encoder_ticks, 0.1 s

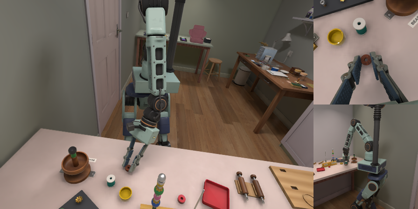R joints 19 42 12 123 -110 27 -37, 508 -162 811, 33 -38 -87, -75 -66 0, 25. Torso joints 357. Base. Camera 915 -210 1389, -80 24 -55, 21 97 13
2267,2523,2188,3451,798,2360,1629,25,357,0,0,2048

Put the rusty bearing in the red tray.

2253,2484,2185,3460,837,2338,1570,19,357,0,0,2048
